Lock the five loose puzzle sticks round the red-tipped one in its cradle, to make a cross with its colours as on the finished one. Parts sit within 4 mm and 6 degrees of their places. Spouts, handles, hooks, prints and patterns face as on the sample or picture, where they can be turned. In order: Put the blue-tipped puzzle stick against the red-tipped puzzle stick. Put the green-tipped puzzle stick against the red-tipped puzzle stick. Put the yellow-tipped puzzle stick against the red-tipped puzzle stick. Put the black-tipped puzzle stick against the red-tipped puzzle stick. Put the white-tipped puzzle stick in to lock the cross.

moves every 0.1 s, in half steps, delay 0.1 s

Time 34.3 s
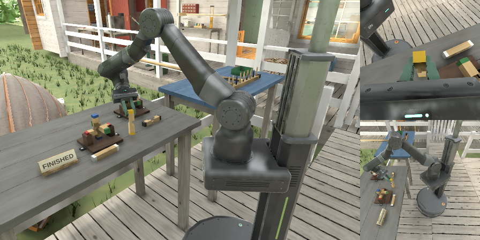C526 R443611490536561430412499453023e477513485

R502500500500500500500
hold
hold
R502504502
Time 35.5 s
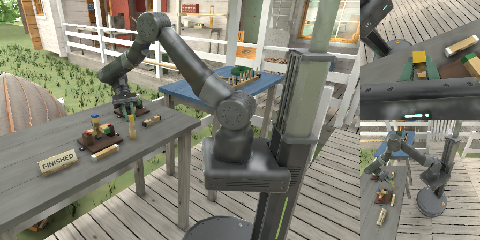C526 R444615489537561430411500454023e475516486

hold
hold
R504498499502500502500
R502500500512500508500
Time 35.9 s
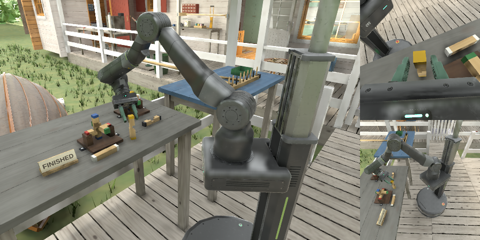C526 R444616490537561430411501454044e475516486

R502500500525500514500
R504500499538500519500
R502502500545500524500
R502502502550500525500
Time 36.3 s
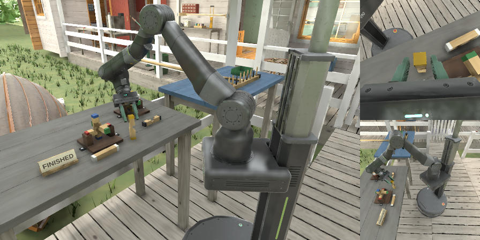C526 R444616489530576442411500454044e480508480

R502500502554500527500
R502500500554500527500
R502500502550500525500
R500502502541500521500
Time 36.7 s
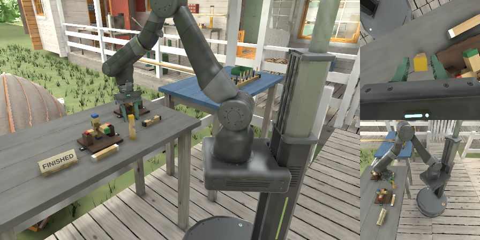C526 R444616489513596476411500454044e491494466

R500502502532500516500
R502500502518500509500
R502498502
hold
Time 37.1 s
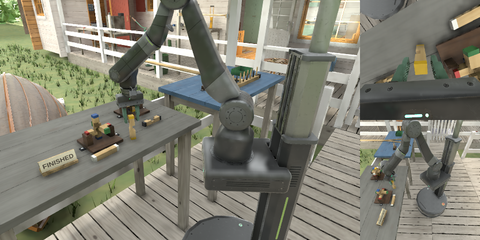C526 R444617489501600500411500454044e497489458

hold
R502500502500500502460
R502500502500500502460
R502500502498500500460
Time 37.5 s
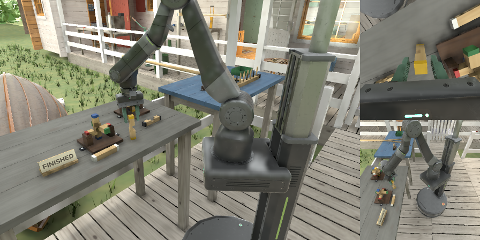C526 R444617489500600500411500454044e498489458

hold
R502500502500500500460
R502498502500500500477
R502492502
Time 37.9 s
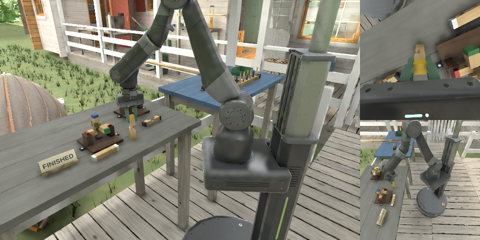C526 R444617489500600500411500454023e498489458

R500464500
R498430498500498500500
R490404492500496500500
R480394481500492500500
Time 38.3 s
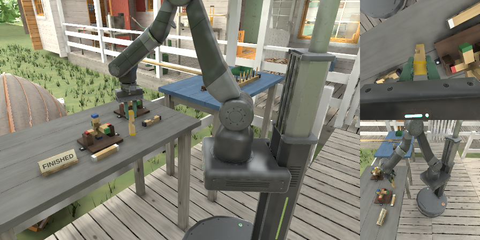C526 R443609489500600500412500453023e503486457

R464400468500484500500
R449414455500476500500
R430442442500472500500
R419474436500468500500
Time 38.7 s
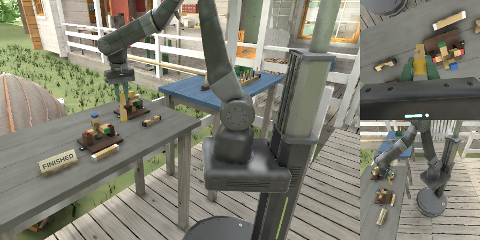C526 R436587482500600500418500443023e510482452

R417518438498470500500
R424554451498476500500
R441584477498484502500
R459600499500492502500
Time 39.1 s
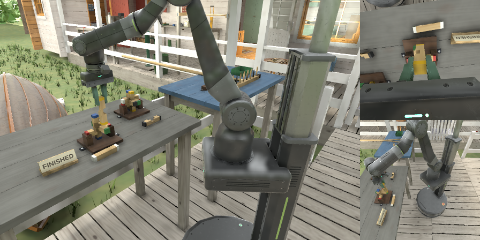C526 R418589468501600500432501427023e497488447

R479594518500500502500
R490574524500504500500
R499540518
R501512508
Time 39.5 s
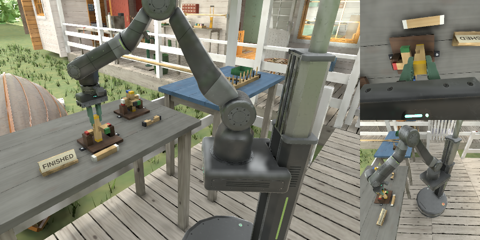C526 R411609470501600500434501425023e484497449

hold
hold
R502500502
hold
R503502504
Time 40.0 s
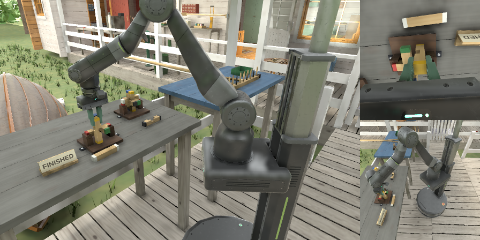C526 R411611471500600500433501426023e483497449

R502506510
R503510514
R503510514
R507508513
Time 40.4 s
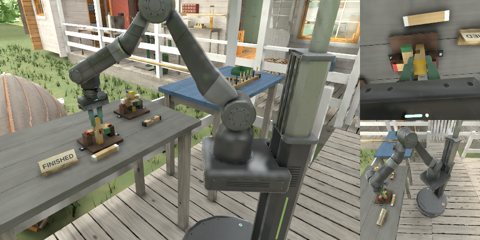C526 R411613472501600500433501426023e482498450

R508504513
R511500514
R513500514
R510500512
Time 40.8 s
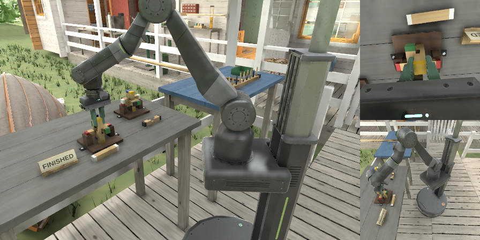C526 R412613475500600500433500426023e482498451

R504500511
R500500510
R496500511
R492500512
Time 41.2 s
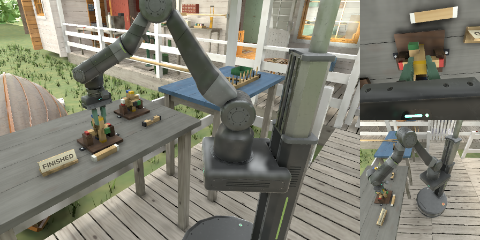C526 R413613477501600500433501426023e483498452

R492500512
R494500509
R492500510
R494500509
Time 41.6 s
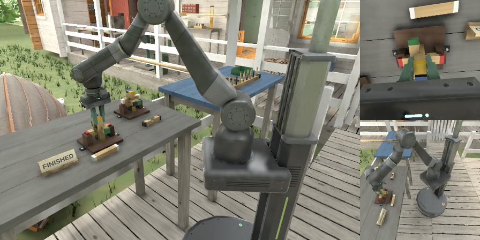C526 R411613479501600500433501426023e481499453

hold
hold
R500500502500500502517
hold
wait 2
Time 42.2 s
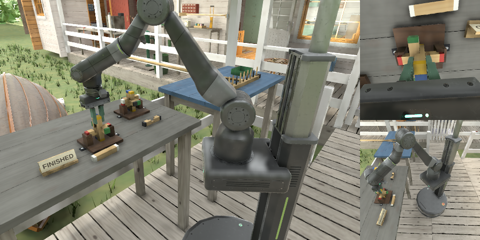C526 R410613479501600500433500426023e481500454

hold
hold
hold
hold
R502480502
